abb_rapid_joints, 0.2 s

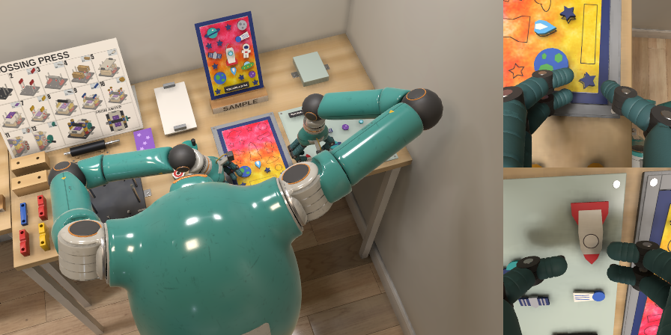R joints 73 96 -88 127 81 -60 -41, 325 -369 35, 1 0 -100, -1 100 0, 34, tips 0 -26 129, 12 25 130, -12 25 131. L joints 70 28 -75 116 -124 58 -78, 297 -132 41, 1 -58 -81, -100 -1 0, 26, tips 0 22 145, 12 -21 146, -12 -22 146. Torso joints 472. Base. Camera -483 -23 1381, 52 -10 -85, -26 -96 -4
T_ROB_R: MoveAbsJ [72.9,95.9,-88.3,126.6,80.9,-59.7,-41.1], vmax, fine, tool0;
T_ROB_R: g_MoveTo 34.1;
T_ROB_R: Set_thumb [0.0,-26.2,129.3];
T_ROB_R: Set_index [11.5,24.8,130.4];
T_ROB_R: Set_middle [-11.5,25.3,130.7];
T_ROB_L: MoveAbsJ [70.0,28.4,-74.7,116.4,-124.2,58.2,-78.0], vmax, fine, tool0;
T_ROB_L: g_MoveTo 26.1;
T_ROB_L: Set_thumb [0.0,22.1,145.3];
T_ROB_L: Set_index [11.5,-20.7,146.4];
T_ROB_L: Set_middle [-11.5,-21.5,146.4];
Set_torso [472.2];
Set_base [0.0,0.0,0.0];

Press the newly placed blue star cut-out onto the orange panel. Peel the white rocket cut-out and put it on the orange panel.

T_ROB_R: MoveAbsJ [72.9,95.8,-88.3,126.7,80.7,-59.8,-40.8], vmax, fine, tool0;
T_ROB_R: g_MoveTo 34.4;
T_ROB_R: Set_thumb [0.0,-26.7,129.4];
T_ROB_R: Set_index [11.5,24.8,130.3];
T_ROB_R: Set_middle [-11.5,25.4,130.6];
T_ROB_L: MoveAbsJ [70.0,28.4,-74.7,116.5,-124.2,58.2,-78.0], vmax, fine, tool0;
T_ROB_L: g_MoveTo 26.5;
T_ROB_L: Set_thumb [0.0,22.3,145.1];
T_ROB_L: Set_index [11.5,-21.4,146.3];
T_ROB_L: Set_middle [-11.5,-21.3,146.3];
Set_base [0.2,-0.1,0.0];
